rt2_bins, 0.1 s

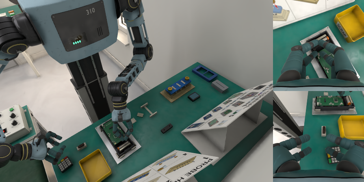R 253 -291 65, 1 77 -64, 100 -2 0, 34, tips 19 -25 110, 19 25 110, -19 25 109, -19 -25 109. L 385 -55 65, 51 -31 -80, -51 -86 0, 0, tips 19 6 130, 19 -7 130, -19 -10 132, -19 11 132. Base. Camera 726 -189 741, -57 37 -73, 60 80 -6

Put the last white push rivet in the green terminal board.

0 128 128 128 128 128 128 177 128 128 128 128 128 128 128 128 128 128 128 128 128 129 127 128 128 128 255 128 128 128 128 128 128 128 128 128 128 128 128 128 128 128
